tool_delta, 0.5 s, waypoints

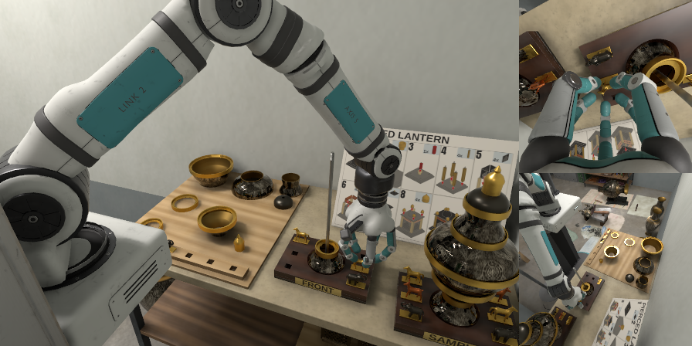R 217 563 615, 0 100 1, 13 -1 99, 33, tips 0 -25 147, 23 -8 147, 14 20 146, -14 20 146, -23 -7 147. Base. Camera 641, -2 48 88, 100 5 0

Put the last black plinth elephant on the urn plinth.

R544452475496502499505t500498500i501499500m501501500r498503500l498499500 B500500500
